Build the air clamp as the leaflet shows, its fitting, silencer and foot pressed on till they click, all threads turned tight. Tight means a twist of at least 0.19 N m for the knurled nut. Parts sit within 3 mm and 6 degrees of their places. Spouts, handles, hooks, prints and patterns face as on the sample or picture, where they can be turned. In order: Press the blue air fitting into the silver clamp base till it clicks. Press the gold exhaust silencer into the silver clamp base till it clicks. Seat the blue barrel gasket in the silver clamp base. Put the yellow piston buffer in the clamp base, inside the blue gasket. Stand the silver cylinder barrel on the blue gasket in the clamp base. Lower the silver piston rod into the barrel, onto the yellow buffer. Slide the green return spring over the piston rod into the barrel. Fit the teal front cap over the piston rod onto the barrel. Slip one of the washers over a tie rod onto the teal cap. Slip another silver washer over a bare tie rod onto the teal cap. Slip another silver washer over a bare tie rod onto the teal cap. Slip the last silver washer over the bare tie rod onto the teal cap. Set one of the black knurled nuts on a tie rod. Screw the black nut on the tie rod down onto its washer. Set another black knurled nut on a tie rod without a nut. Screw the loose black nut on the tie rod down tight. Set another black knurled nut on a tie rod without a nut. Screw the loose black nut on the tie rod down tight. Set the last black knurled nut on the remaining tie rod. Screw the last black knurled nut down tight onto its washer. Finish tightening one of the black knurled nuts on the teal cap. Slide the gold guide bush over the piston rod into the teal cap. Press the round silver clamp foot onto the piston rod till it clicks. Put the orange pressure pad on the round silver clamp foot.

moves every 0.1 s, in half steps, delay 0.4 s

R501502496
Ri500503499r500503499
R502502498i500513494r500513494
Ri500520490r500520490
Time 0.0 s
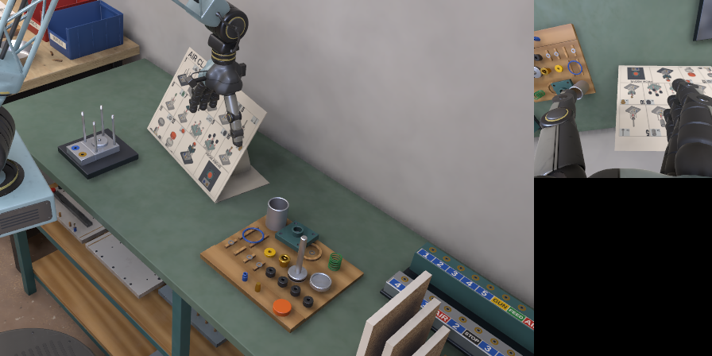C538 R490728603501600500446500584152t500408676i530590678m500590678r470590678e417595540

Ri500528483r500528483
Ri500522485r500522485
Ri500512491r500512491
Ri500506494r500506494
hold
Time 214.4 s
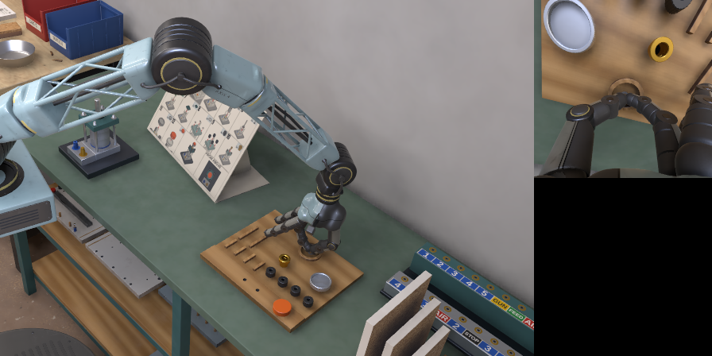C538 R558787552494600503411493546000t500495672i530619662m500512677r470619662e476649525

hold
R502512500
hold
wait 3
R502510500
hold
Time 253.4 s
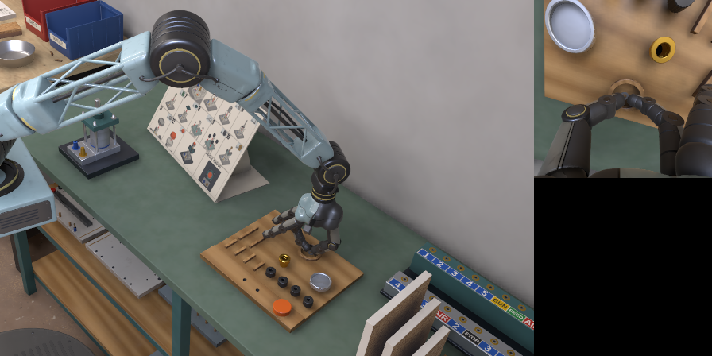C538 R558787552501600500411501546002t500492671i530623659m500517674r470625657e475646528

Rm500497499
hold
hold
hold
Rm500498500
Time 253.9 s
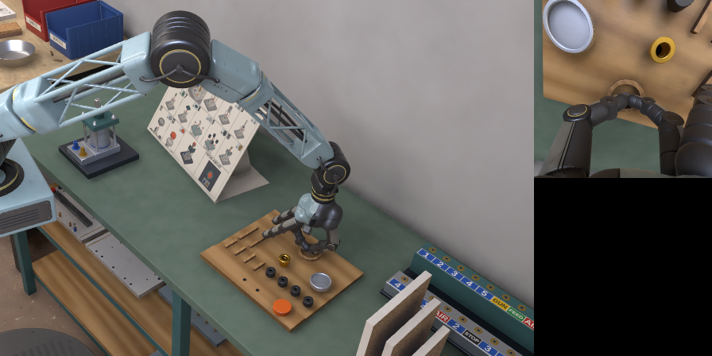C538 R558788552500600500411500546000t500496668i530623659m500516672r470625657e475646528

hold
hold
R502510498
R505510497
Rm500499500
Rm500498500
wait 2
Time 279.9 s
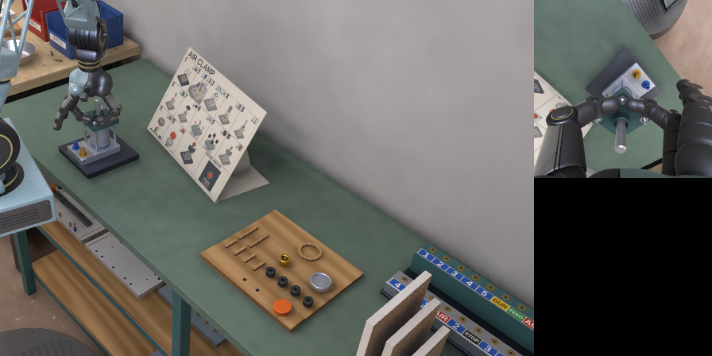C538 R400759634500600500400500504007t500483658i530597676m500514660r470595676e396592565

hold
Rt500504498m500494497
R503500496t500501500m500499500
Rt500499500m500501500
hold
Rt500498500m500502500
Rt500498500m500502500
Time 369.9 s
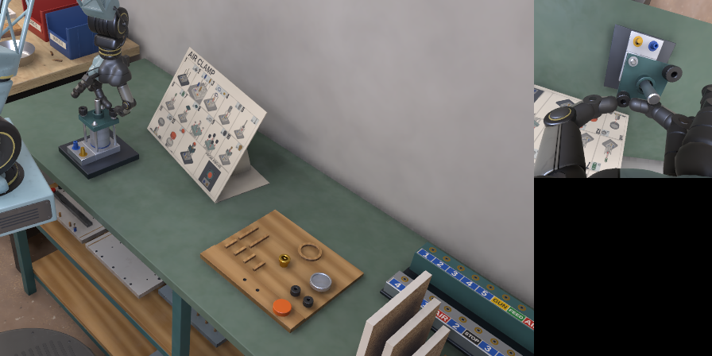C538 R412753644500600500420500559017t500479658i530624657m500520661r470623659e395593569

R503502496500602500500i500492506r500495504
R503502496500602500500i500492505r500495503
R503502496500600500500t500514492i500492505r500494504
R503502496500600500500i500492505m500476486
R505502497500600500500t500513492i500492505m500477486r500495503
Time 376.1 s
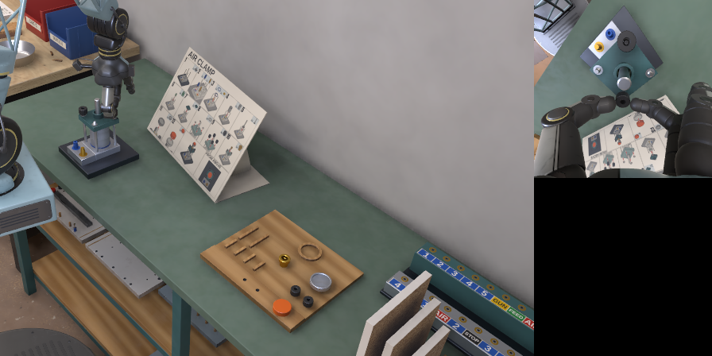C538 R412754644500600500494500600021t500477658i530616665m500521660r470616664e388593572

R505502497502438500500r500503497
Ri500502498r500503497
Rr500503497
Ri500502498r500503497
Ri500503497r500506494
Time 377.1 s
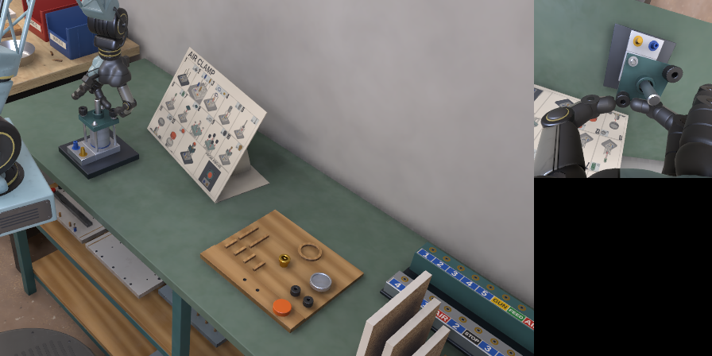C538 R412754644500600500418500557021t500476658i530622659m500521660r470618663e396594569

R502502498498590500500t500504497i500499501m500492496r500501499
R505502497498600502500i500499501r500499501
R503502496500600500500t500506497m500492496
R503502496500600500500i500499500m500491496r500500499
R503502496500600500500i500499501m500490496r500499500
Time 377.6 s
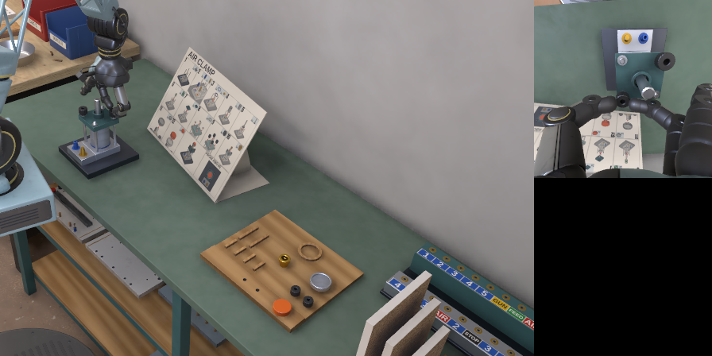C538 R412754644500600500443500582017t500478658i530619662m500519660r470620661e393593570

R503502496500602500500t500507497i500499501m500489495r500499501
R503502496500602500500t500507496i500496503m500488494r500493505
R503502496500600500500t500508496i500498502r500493505
R503502496500586500500i500498501m500486494r500497502
R503502496500550500500t500509495i500498501m500486493r500497502
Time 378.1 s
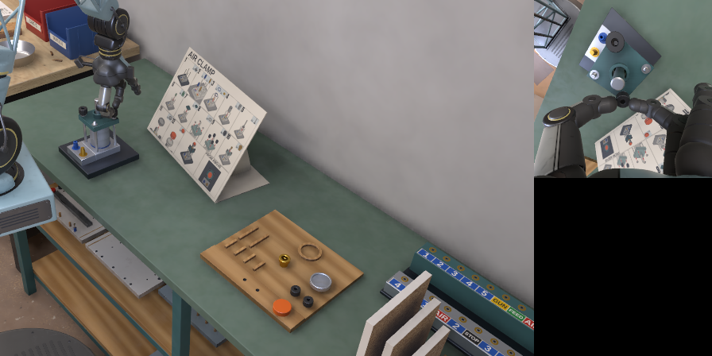C538 R412754644500600500528500596017t500479658i530618663m500519660r470617663e387593573

Ri500497502m500485492r500496502
Ri500494504m500484492
Rt500510495i500494504r500496502
Rt500509495m500485493r500497502
Rt500504498i500501499m500494497r500500501
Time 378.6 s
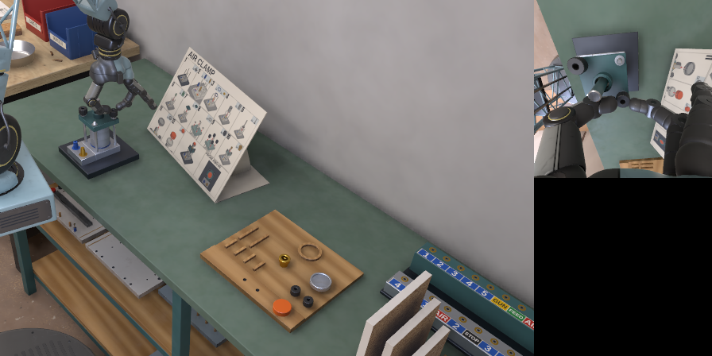C538 R412754644500600500582500557017t500479658i530614666m500519660r470611668e382593575

R503502496500494502500t500499500i500504497m500499500r500502499
R503502496500472502500m500501500
R502502498500446500500t500498500
R502502498500422500500t500498500m500502500
R502502498500408500500t500498500m500502500
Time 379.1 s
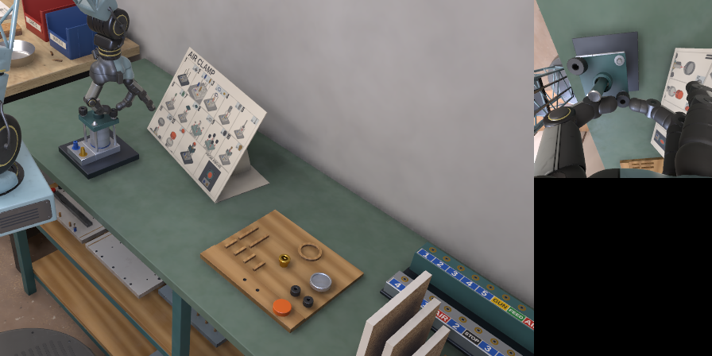C538 R412754644500600500582500557017t500479658i530609669m500519660r470607670e382593575

R504502499502400500500i500504498r500505497
R504502499502398500500i500507495r500509494
R503502496500398502500i500508494r500512492e514512521
R503502496500400502500i500506495r500510492
R502502498500400500500i500505496r500507494
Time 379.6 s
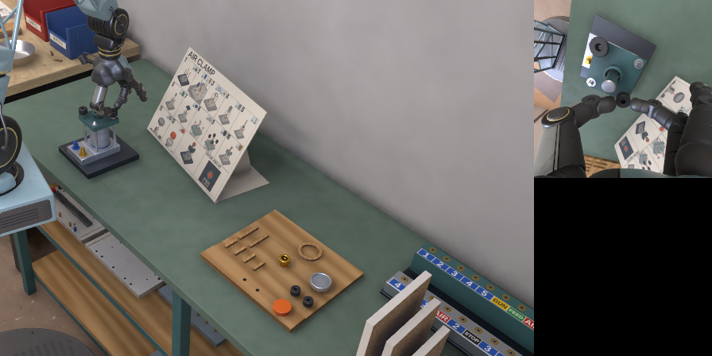C538 R412754644500600500536500593021t500477658i530612666m500521661r470608669e386593574

R504500499502400500500i500505496r500505496
R502500498502400500500i500503497
R502502498500424502500i500503497
R502502498500462500500i500503497
Ri500504496
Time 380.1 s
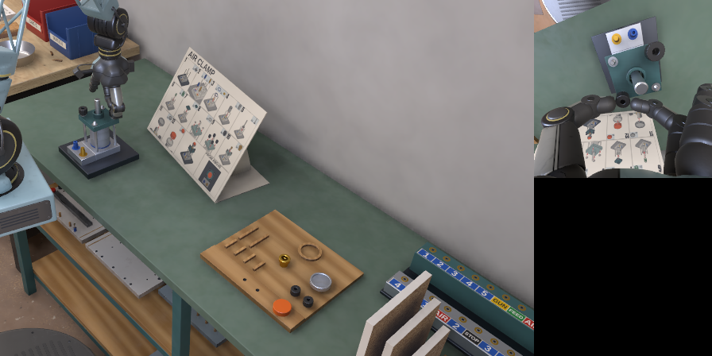C538 R412754644500600500450500586022t500477658i530622660m500522661r470622659e391593571

hold
Ri500505496
Rt500502500i500503497m500497500
R503502496500502502500t500505500m500494500
R503502496500510502500
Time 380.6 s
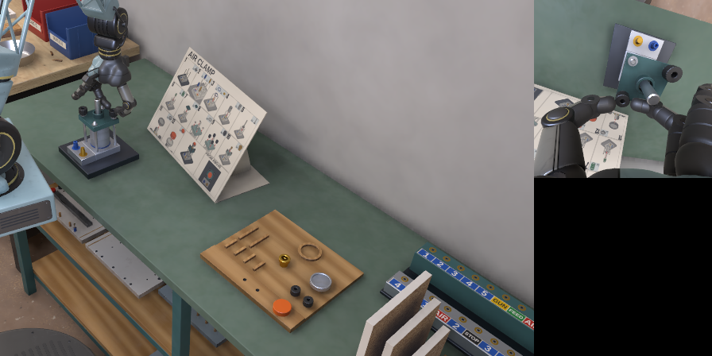C538 R412754645500600500418500557022t500477658i530622660m500522661r470624657e395594569

R503502496500534500500t500502499m500497498
R502502498500560500500t500506496i500495504m500488493r500497502
R502502498500582500500t500511493i500493506m500480488r500494505
R504502499500596500500t500514491i500492506m500477486r500493506
R504502499500602500500t500515491i500492506m500476486r500492506
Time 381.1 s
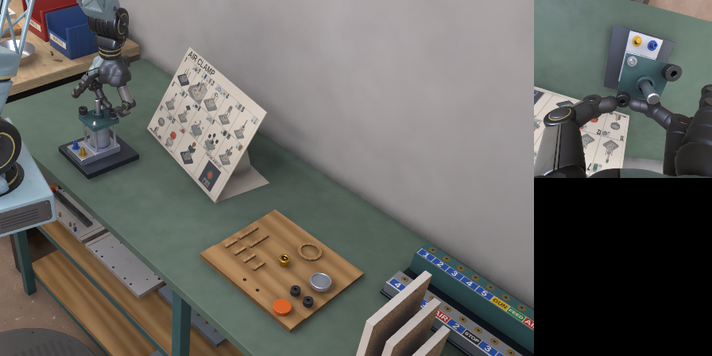C538 R412754644500600500421500561017t500479659i530624657m500519661r470624657e395594569

R505502497500602502500i500492506r500492506
R503502496500600502500i500492505r500492506
R503502496500600500500t500514492i500492505m500477487r500492505
R503502496500600500500i500492505m500478487r500492505
R503502496500600500500t500513492i500492505m500479488r500493504
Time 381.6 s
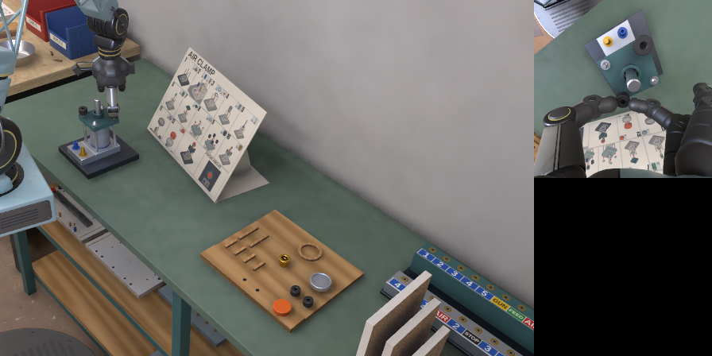C538 R412754644500600500486500599016t500479658i530615664m500519660r470615665e390593572

R503502496500596500500t500513493i500492505r500493504
R503502496500566500500t500512493i500491504m500480489r500493504
Rm500481489
Ri500495502r500496502
Rm500481490
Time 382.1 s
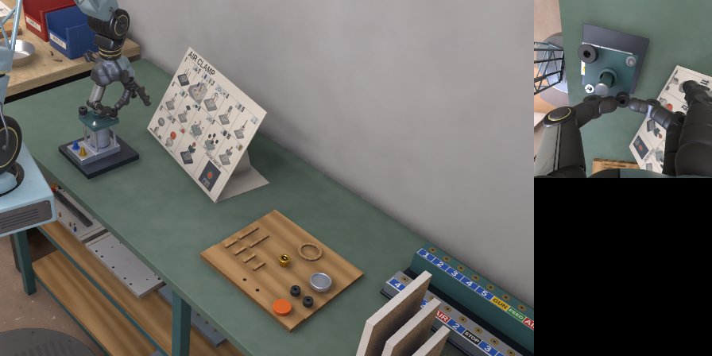C538 R412754645500600500568500573016t500479658i530603672m500519660r470604672e384593574

Rt500511493
Rt500506497m500489495
R503502496500496500500t500501500i500501500m500499500r500501500
R503502496500484500500t500499500m500501500
R503504496500458500500
R503504496500432500500t500498500m500501500e503512527
R502502498500412502500t500498500m500502500
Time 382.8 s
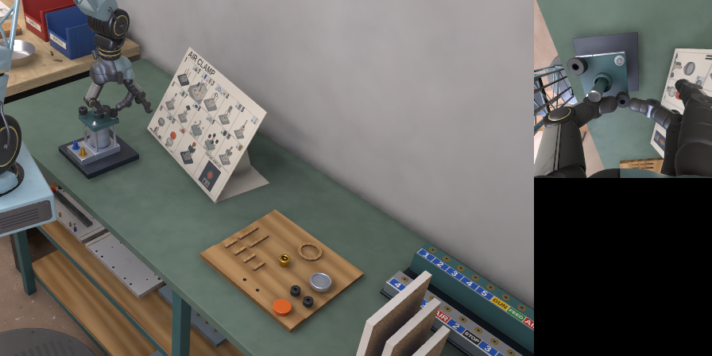C538 R412754645500600500582500558016t500479658i530594676m500519661r470597676e382593575

R502502498500402502500t500497500m500503500
R504502499500400500500
R504502499502398500500i500513493m500501500r500511493
R502502498502398500500i500517491m500499500r500513492
R503502496500400500500t500500499i500522486r500514491
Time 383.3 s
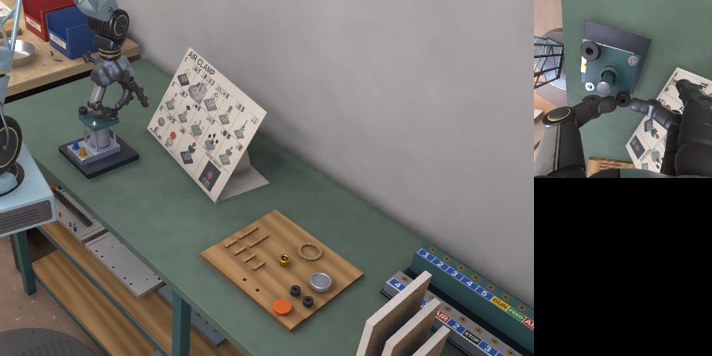C538 R412754644500600500550500586019t500478658i530596676m500520661r470599675e385593574

R503502496500400500500i500515489r500514490
R502500498500400502500i500511491r500513490
R502500498500410502500i500507494r500510492
R504502499500446500500i500505496r500506495
hold
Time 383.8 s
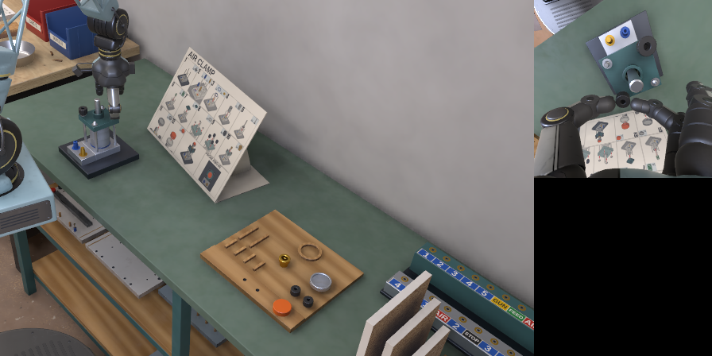C538 R412754644500600500464500593022t500476658i530612667m500522660r470610668e391593571

hold
hold
Rm500499500
R503500496500508502500t500504501m500495500
R503500496500532502500
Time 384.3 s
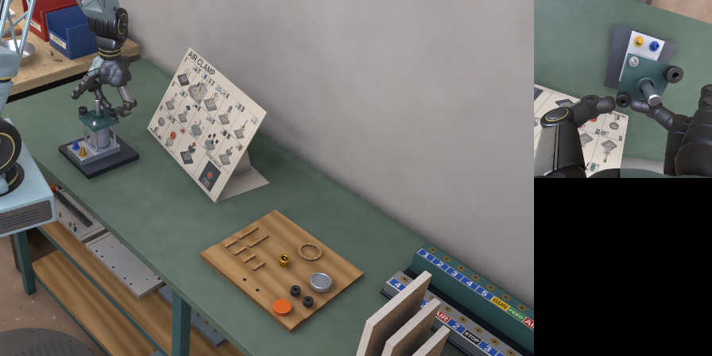C538 R412754644500600500418500557022t500476657i530624657m500521660r470624658e396594569

R502502498500558500500t500505500m500499499
R503502496500582500500t500500499m500497498
R503502496500594500500t500502498i500497503m500493497r500498501
R502502498500600500500i500495504m500493497r500497503e464508544
R504502499500600500500t500503498i500495504m500492497r500496503
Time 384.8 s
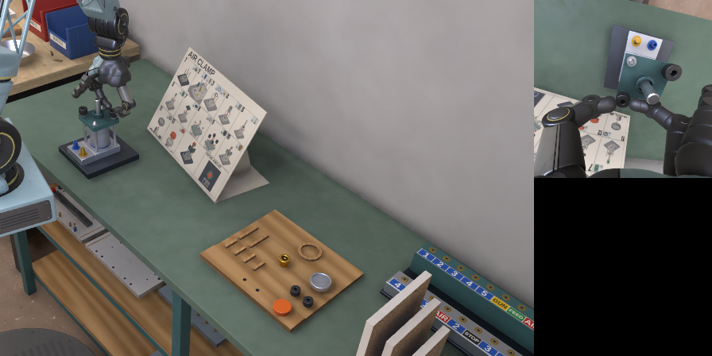C538 R412754644500600500423500564018t500478658i530625657m500519661r470624657e395594570

R505502497500602500500t500504498i500496503r500493505
R505502497500602500500t500505498i500494505m500491496
R503502496500600500500i500493505m500490496r500493505
R503502496500600500500t500506497m500489495r500495504
R503502496500598500500m500488495
